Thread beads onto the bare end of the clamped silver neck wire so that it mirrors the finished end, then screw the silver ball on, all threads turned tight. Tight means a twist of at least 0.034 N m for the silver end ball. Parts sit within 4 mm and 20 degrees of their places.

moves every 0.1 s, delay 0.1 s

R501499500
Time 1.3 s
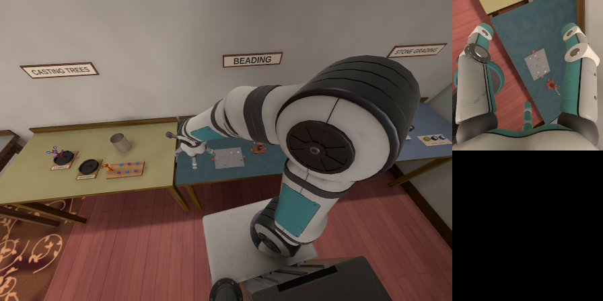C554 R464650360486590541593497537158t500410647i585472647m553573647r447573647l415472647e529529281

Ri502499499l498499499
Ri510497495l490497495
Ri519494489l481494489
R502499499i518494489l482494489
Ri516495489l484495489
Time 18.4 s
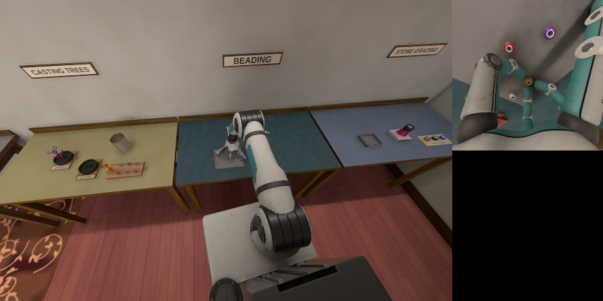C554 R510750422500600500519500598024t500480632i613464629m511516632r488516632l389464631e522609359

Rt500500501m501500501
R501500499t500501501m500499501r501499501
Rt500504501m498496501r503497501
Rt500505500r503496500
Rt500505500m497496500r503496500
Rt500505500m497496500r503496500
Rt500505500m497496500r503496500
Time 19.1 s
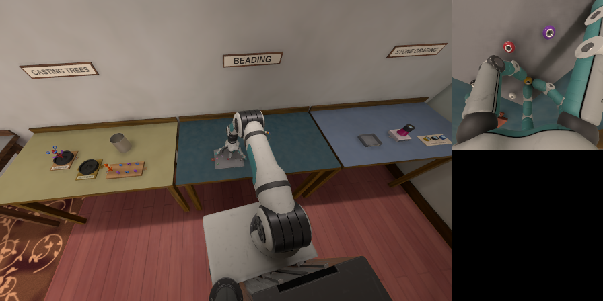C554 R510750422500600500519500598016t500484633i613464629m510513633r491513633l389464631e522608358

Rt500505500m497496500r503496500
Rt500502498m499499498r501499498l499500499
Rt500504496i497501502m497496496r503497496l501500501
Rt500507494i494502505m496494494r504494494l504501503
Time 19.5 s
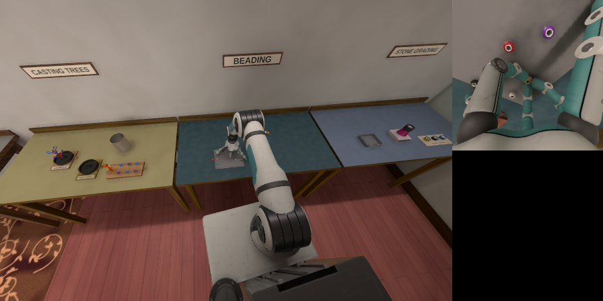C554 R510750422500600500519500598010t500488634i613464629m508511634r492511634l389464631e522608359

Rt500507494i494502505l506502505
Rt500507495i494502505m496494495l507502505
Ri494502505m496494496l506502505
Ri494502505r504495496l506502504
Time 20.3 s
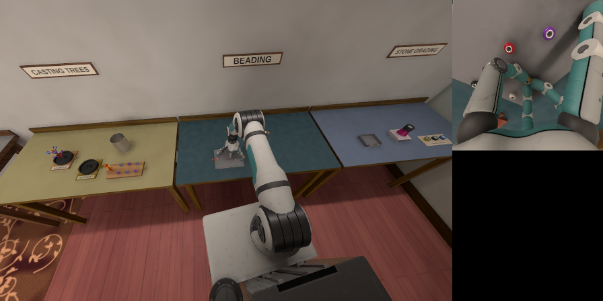C554 R510750422499600500519501598009t500488632i607466635m507510632r492510632l400468639e522608359

R501476500i494502505l506502503
R503466500
R510459501
R520455503i499500500l504501502
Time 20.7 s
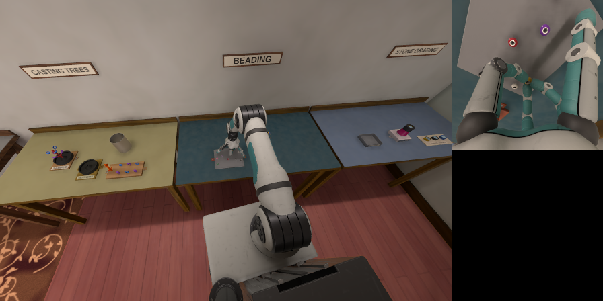C554 R510741422500600500519500598009t500488632i600468640m507510632r492510632l407470643e522600357

R529457505
R535461506500499500500i498500501
R539464507i495501503r505495496
R540465507500500500500
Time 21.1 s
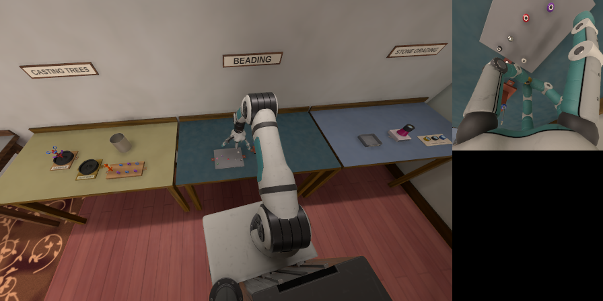C554 R521723424500600500519500598009t500488632i599468640m507510632r492510632l410471645e529586354

R539470507
R536477506
R532488506
R527497504
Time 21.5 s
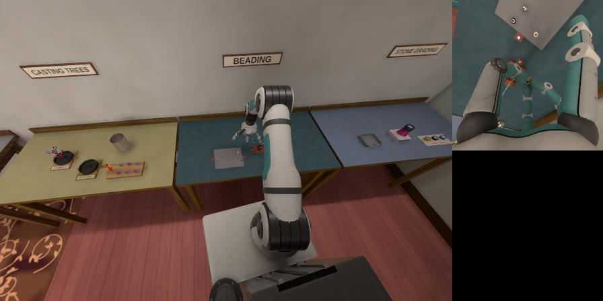C554 R538711428499600500518500598008t500488632i594469643m507510632r493510632l411471645e538579352

R519501503
R511501501
R505500500
hold
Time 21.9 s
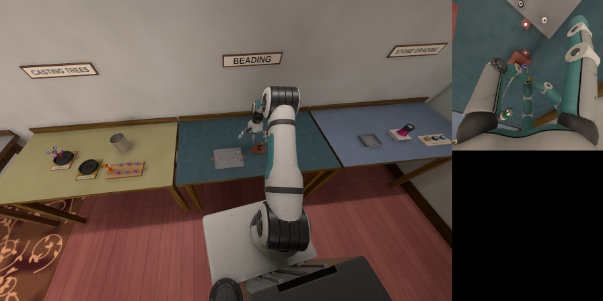C554 R546710429500600500518500598008t500488632i594469643m507510632r493510632l411471645e542580352

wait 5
R500499499
hold
hold
R500500499
R500501499
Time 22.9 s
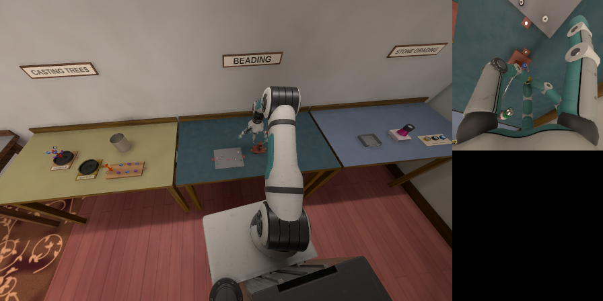C554 R546710429500600500519500598008t500488632i594469643m507510632r493510632l411471645e542581352

R499505499
R499508500
R500510499
R501510499
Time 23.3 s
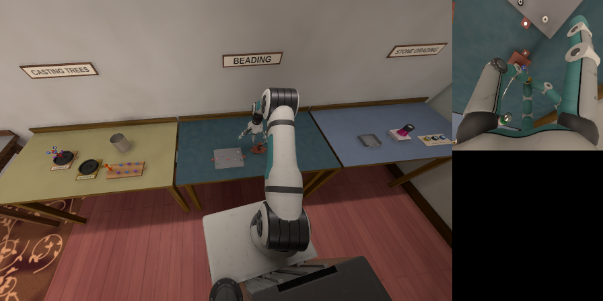C554 R546713430500600500519500598008t500488632i594469643m507510632r493510632l411471645e542582353

R501509499
R500507499
R500507499
R500506499
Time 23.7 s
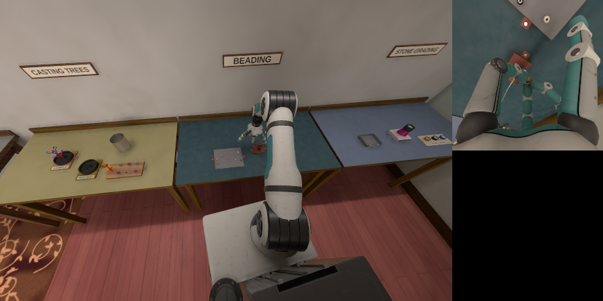C554 R546717430500600500519500598008t500488632i594469643m507510632r493510632l411471645e542585354

R500505499
R500503499
hold
R500500499
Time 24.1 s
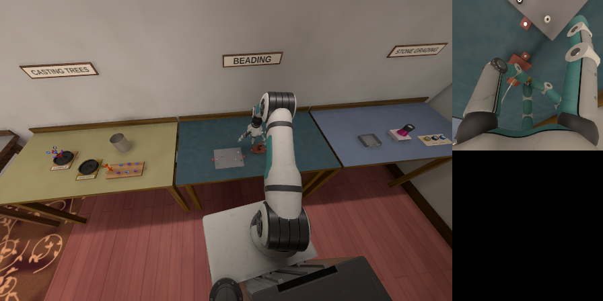C554 R546720430500600500519500598008t500488632i594469643m507510632r493510632l411471645e542587355

hold
hold
Rt500505496m497495496r503496496
Rt500502499m499498499r501499499
Rt500499500m500501500r500501500
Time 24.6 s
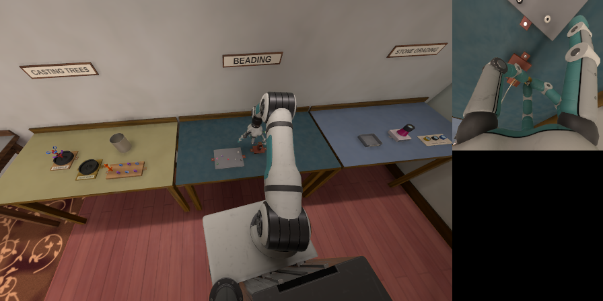C554 R546720430500600500519500598008t500488632i594469643m507510632r493510632l411471645e542587355

hold
Rm501501500r500501500
Rt500499499
Rt500497499m502502499r498502499
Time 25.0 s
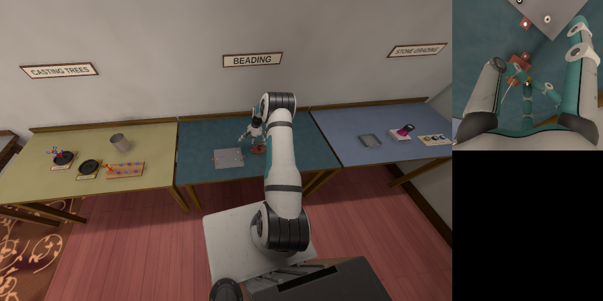C554 R546720430500600500519500598012t500487632i594469643m508512633r492511633l411471645e542587355

Rt500493499i506498496m504505499r496505499l492497496
Rt500494501i511497493m503504500r496505500l487496492
Ri514495490l487496492
Ri512496490l487496491
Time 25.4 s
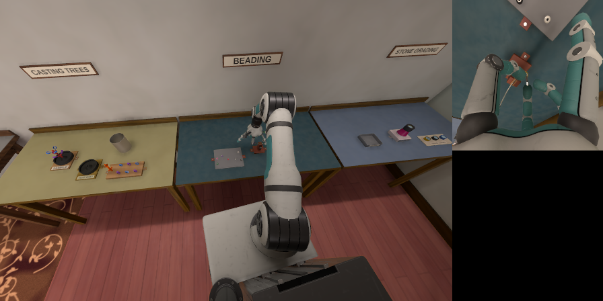C554 R546720430500600500519500598022t500481632i599468640m511515632r489515632l404469642e542587355

Ri508497493l489496491
R501498499i504499497l491497493
R501494499i504499496
R500488499i503499497l497499497
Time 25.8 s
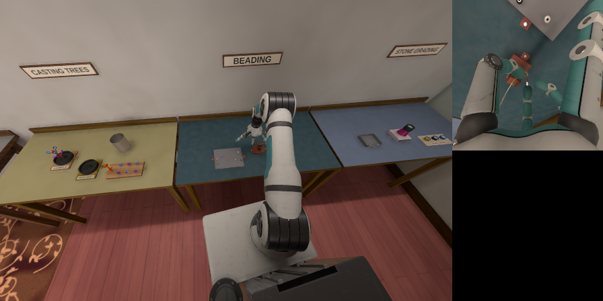C554 R546720430500600500519500598024t500480633i609464632m512516632r488517632l391464632e542587355

R497479497
R491475494
R477489487
R465506481
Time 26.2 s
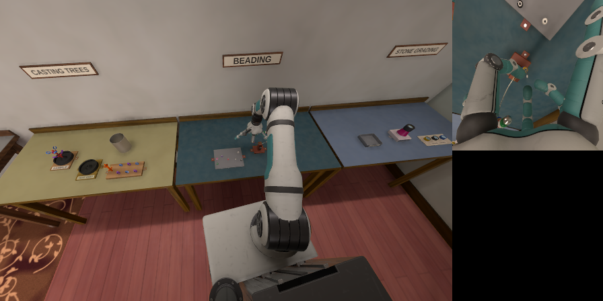C554 R544712429500600500519500598025t500480633i612464630m512516632r488517632l388463629e541581352

R459518479
R459522479
R460524478
R461523479
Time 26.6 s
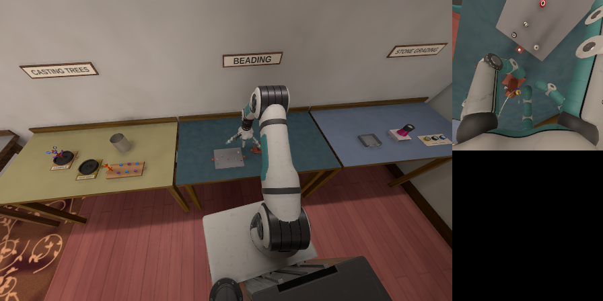C554 R528718420500600500519500598025t500480633i612463630m512516632r488517632l388463629e533580352

R462523479
R463524479
R467526482
R474526486
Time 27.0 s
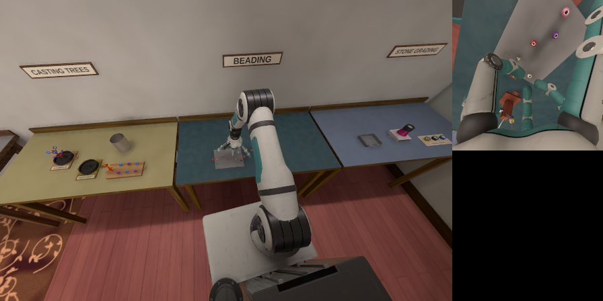C554 R511729411500600500519500598025t500480633i612463630m512516632r488517632l388463629e523584352

R485525491
R495522496
R499517499
R501510499
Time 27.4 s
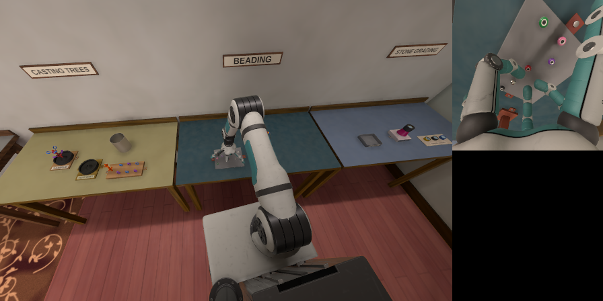C554 R504740408500600500519500598025t500480633i612463630m512516632r488517632l388463629e517591354

R501504499
hold
hold
hold
hold
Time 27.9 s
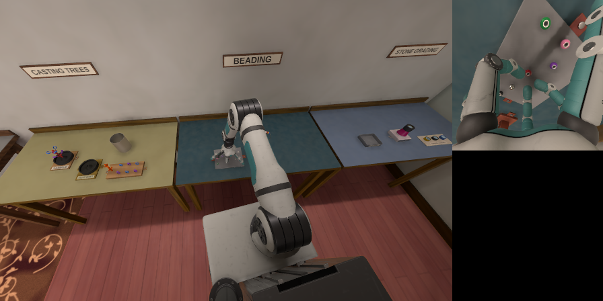C554 R503743408500600500519500598025t500480633i612463630m512516632r488517632l388463629e517594355

hold
R502499500
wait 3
R501503499
R501507499
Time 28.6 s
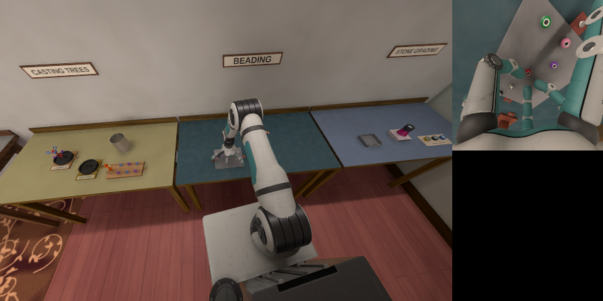C554 R504743408500600500519500598025t500480633i612463630m512516632r488517632l388463629e517594355

R501510499
R501511499
R500510499
R500508499
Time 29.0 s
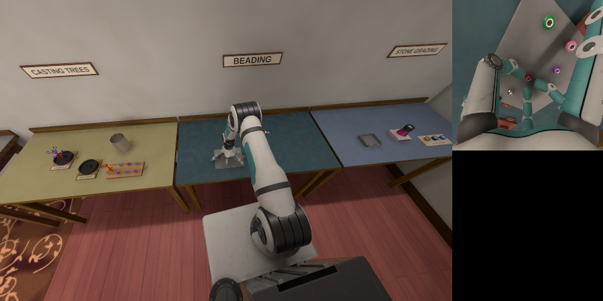C554 R504748408500600500519500598025t500480633i612463630m512516632r488517632l388463629e517598356

R501505500
R501502500
R501501499
hold
hold
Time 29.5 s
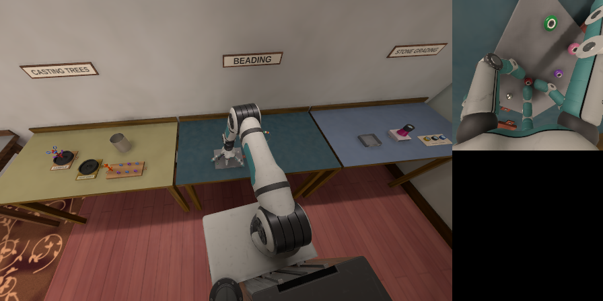C554 R504750408500600500519500598024t500480632i612463630m512516632r488517632l388463629e517600356

Rt500503500m498497500r502498500
Rt500505500m497496500r503496500
hold
Rt500504500m497496500r503496500
Rt500504500m497496500r503496500
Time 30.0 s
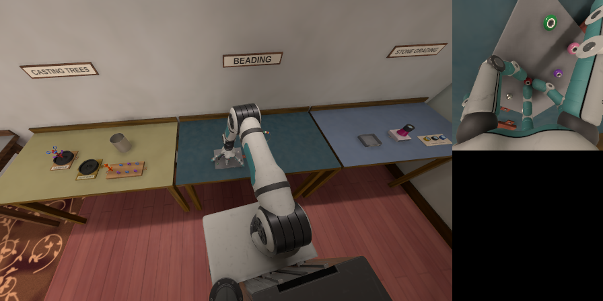C554 R504750408500600500519500598016t500484632i612463630m509513632r490514632l388463629e517600356

Rt500504500m497496500
Rt500502500m497496500r503496500
Rt500501499m499499499r501499499l500500501
Rt500504496i496501504m498497496r502497496l503501503
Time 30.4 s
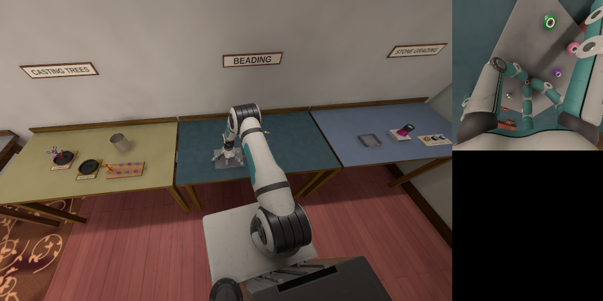C554 R504750408500600501519499598010t500487633i612463630m507510633r492511633l388463629e517600356

Rt500507494i494502505m496495494r504495494l506502505
Ri494502505l506502505
Ri494502505r504495497l506502505
Ri494502505m497495497l506502505
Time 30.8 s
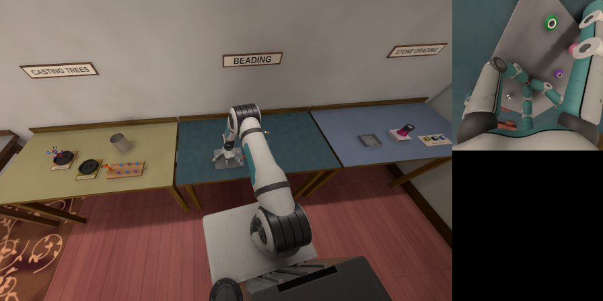C554 R504750408500600500518500598009t500488631i606465635m507510631r492510631l391465632e517600356

Ri494502505l506502505
Ri494502504l506502505
R500497499
R501492499
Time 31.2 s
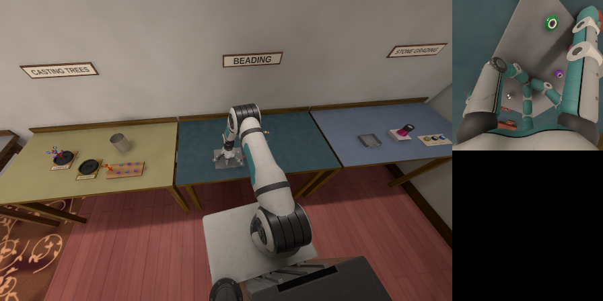C554 R504750408500600500519500598009t500488631i602467638m507510632r492510632l392465634e517600356

R501483500i495502503r504496496l506502505
R501473500i494502504l506502504
R506464502i494502503l506502504
R514459506
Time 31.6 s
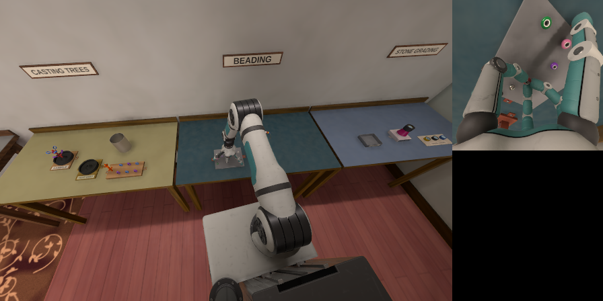C554 R504742408500600500518500598008t500488631i596469642m507510632r493510632l400468640e517594355

R524459511t500506496i497501501r503495496l505501503
R532464515i496501502m496495496
R537468517
R539471518
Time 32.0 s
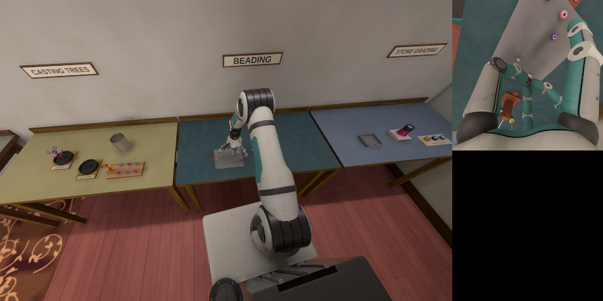C554 R515725413500600500519500598008t500488631i591470644m507510632r492510632l405469643e524582352

R540472519
R540473519
R538476518
R536480517
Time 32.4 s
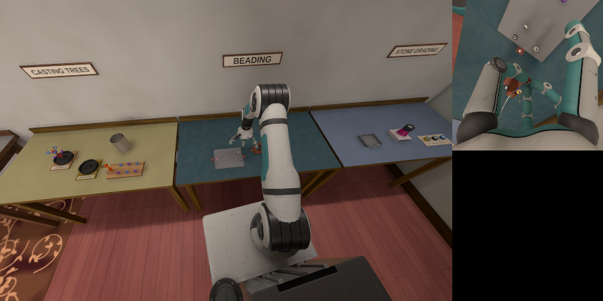C554 R531714422499600500519500598008t500488631i590471645m507510632r492510632l405469643e534577351

R532487515
R526496512
R519501508
R513502506
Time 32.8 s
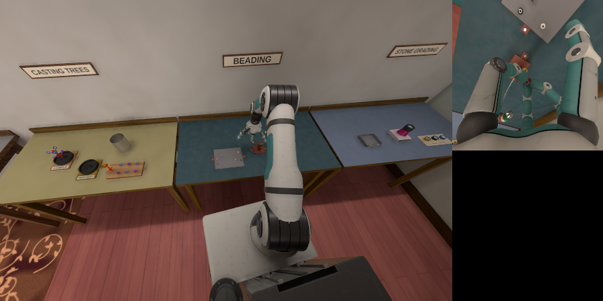C554 R544710428500600500519500598008t500488631i589471645m507510632r492510632l405469643e541579351

R508501503
R503500500
hold
hold
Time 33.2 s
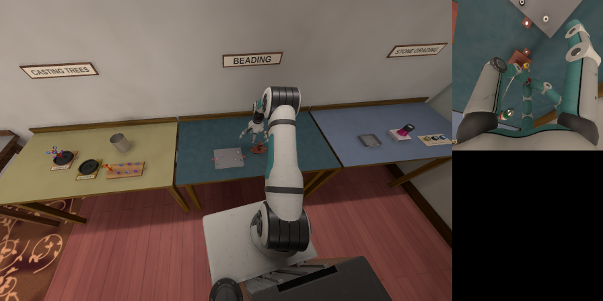C554 R547711429500600500519500598008t500488631i589471645m507510632r492510632l405469643e543581352

hold
hold
R499499499
hold
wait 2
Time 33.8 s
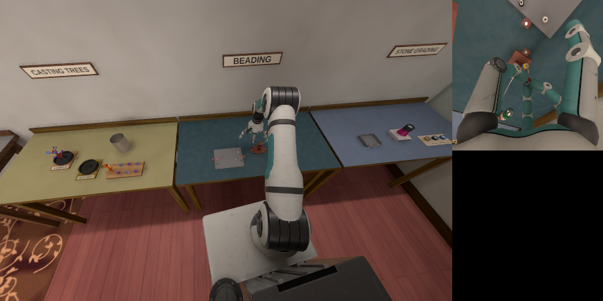C554 R546711429500600500519500598008t500488631i589471645m507510632r492510632l405469643e542581352

R500500499
R500501499
R499504500
R499508500
R500511500
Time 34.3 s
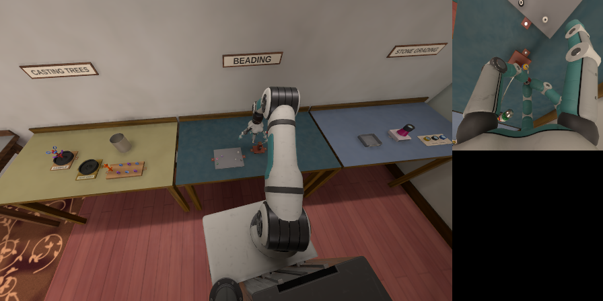C554 R546712430500600500519500598008t500488631i589471645m507510632r492510632l405469643e542581353

R500511499
R500508499m498495496r505496495
R500507499
R500507499
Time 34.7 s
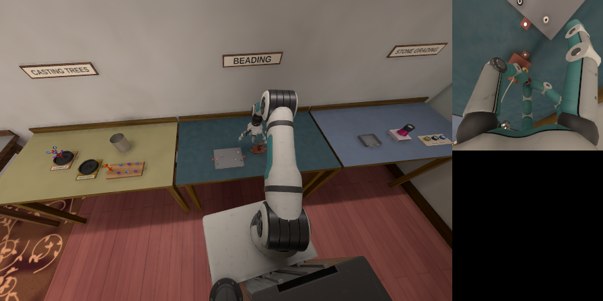C554 R546716430500600500519500598008t500488631i589471645m507509632r492510632l405469643e542585354

R500506499
R500504499
R500503499
hold
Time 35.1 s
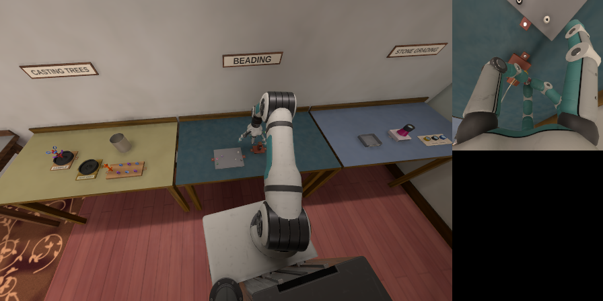C554 R546719430500600500519500598008t500488631i589471645m508509632r493511631l405469643e542587355

hold
Rm496495496r503495496
hold
Rt500504497m497496497r502496497
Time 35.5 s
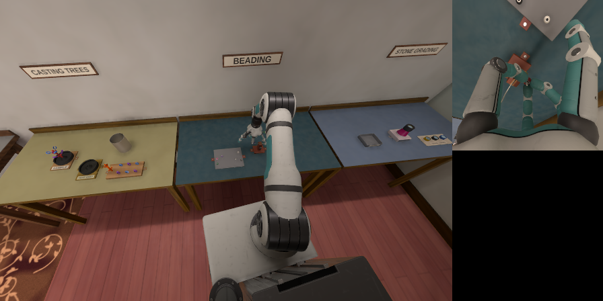C554 R546720430500600500519500598008t500488631i589471645m507509632r493510631l405469643e542587355

Rt500502499m499499499r501499499
Rt500499500m501500500r500501500
hold
R501500499m501501500r500501500
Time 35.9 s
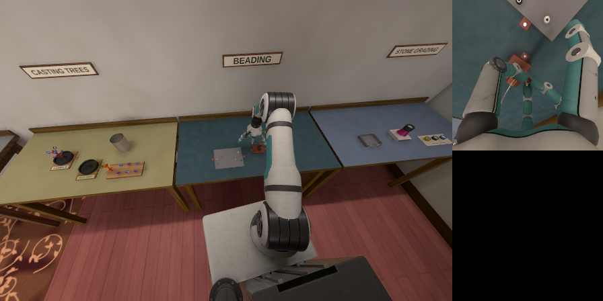C554 R546720430500600500519500598011t500487632i589471645m508510632r492511632l405469643e542587355

Rt500499499
Rt500497499m502503499r498503499
Rt500493500i508498496m504505500r496505500l494498496
Rt500495501i513496492l489497493
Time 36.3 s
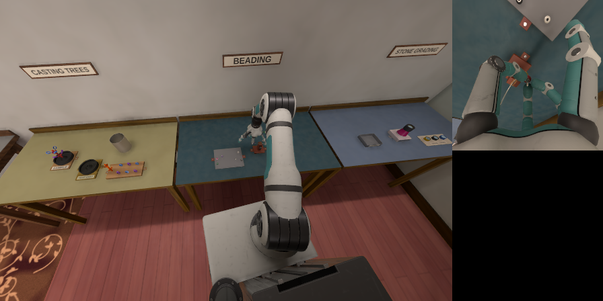C554 R546720430500600500519500598015t500484631i590471645m509512632r491513631l405469643e542587355

Ri518494488m502504501l486496490
Rt500499501i513496491r499501501
Ri510497492
R500498499i506498495l496499497
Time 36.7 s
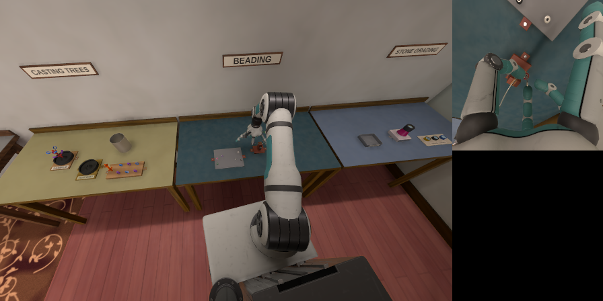C554 R546720430500600500519500598024t500480632i607465634m512516632r488517632l393465634e542587355

R500493499i505498496l496499497
R499487498l496499496
R495481497l497499497
R489481496l496498496
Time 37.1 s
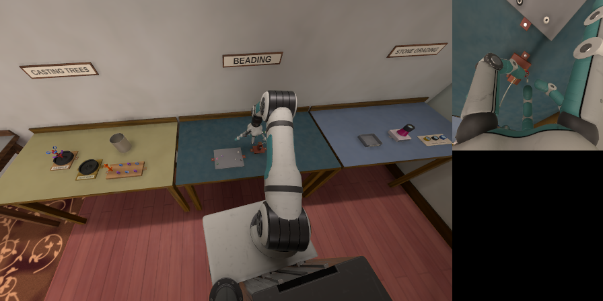C554 R545716429500600500519500598025t500480633i613463629m512516632r488517632l390465632e542585354

R478500493l496498496
R468522490
R464536488l499500499
R465537490500501500500
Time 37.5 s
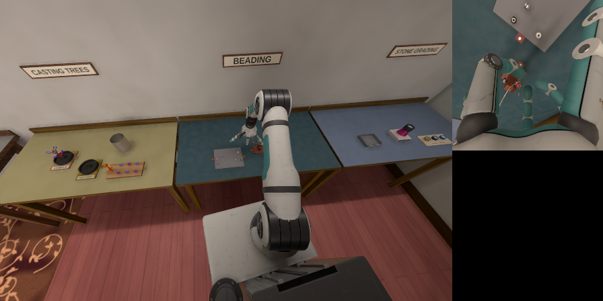C554 R535720426500600500519500598025t500480633i612464630m512516632r488517632l387463629e537584354

R471537491
R478535492
R487531495
R494525497
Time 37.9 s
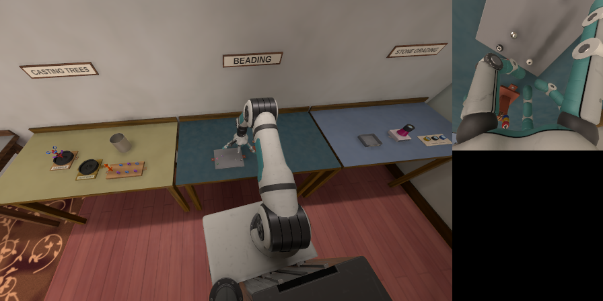C554 R523736423500600500519500598025t500480633i612464630m512516632r488517632l387464629e530594357

R499518499
R501511499
R501504499
hold
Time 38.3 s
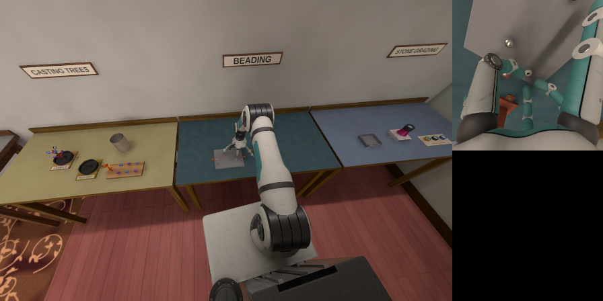C554 R522743423500600500519500598025t500480633i612464630m512516632r488517632l387464629e529601358

hold
hold
hold
R501499500
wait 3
R501503499
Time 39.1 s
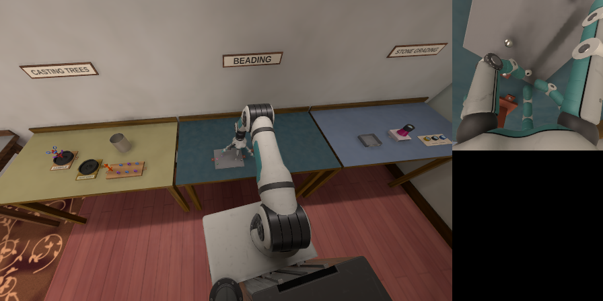C554 R522743423500600500519500598025t500480633i612464630m512516632r488517632l387464629e529601358

R501507499
R500510499
R500511499
R500510499
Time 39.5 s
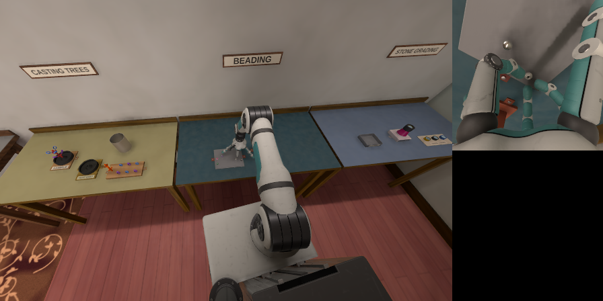C554 R522747423500600500519500598025t500480633i612464630m512516632r488517632l387464629e529604359

R501508499
R501505499
R501502500
hold
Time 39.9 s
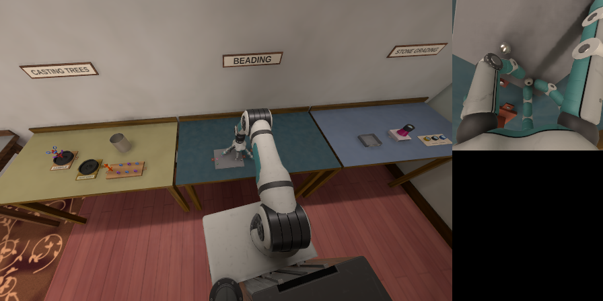C554 R522750423500600500519500598025t500480633i612464630m512516632r488517632l387464629e529608359

hold
Rt500503500m498497500r502497500
Rt500505500m497496500r503496500
R500501499
Rt500505500m497496500r503496500
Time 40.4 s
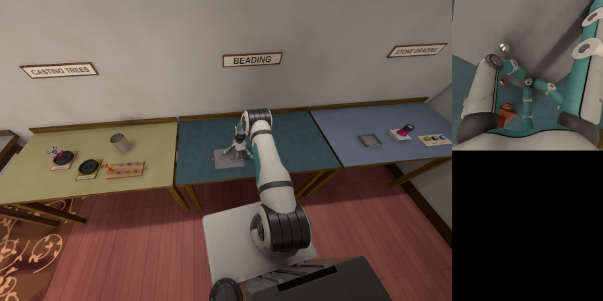C554 R522750423500600500519500598020t500482632i612464630m511515632r489515632l387464629e529608359

Rt500504500m497496500r503496500
Rt500505500m497496500r503496500
Rt500499500m499498500r501498500
R501501498t500502498m499498498r501498498l501500501
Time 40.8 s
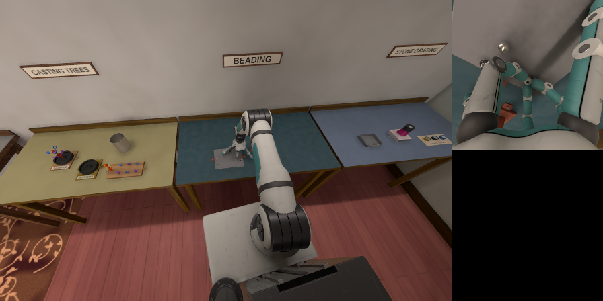C554 R522750423500600500519500598011t500487633i612464630m508511633r492511633l387464629e529608359

Rt500505496i497501502m497496496r503496496l505501504
Rt500508494i494502505m496495495r504495495l506502505
Ri492503506l506502505
Ri493502505m496495496l506502505
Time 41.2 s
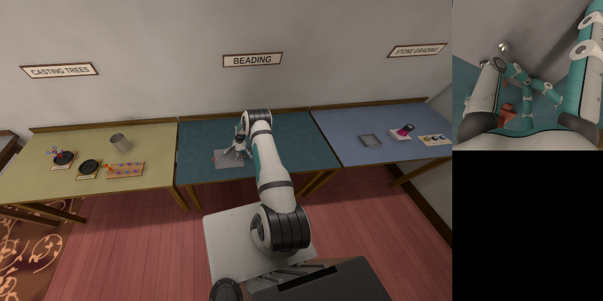C554 R522750423500600500519500598009t500488631i609465633m507510632r492510632l391465633e529608359

Rt500506496i494502505r504495496l506502505
Ri494502505l506502505
Rl506502504
R502497499l506502504
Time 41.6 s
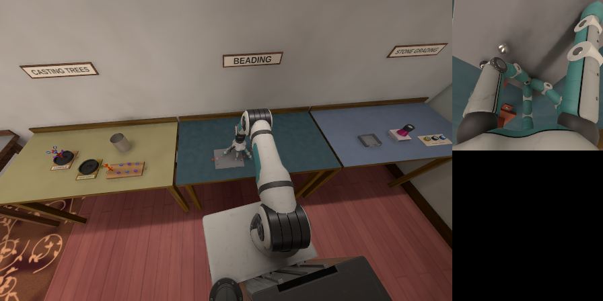C554 R522750423499600500519500598008t500488631i606466635m507510631r492510631l397467638e529608359

R502492498
R502481499i494502504l504501503
R501469500
R504459500l501500501
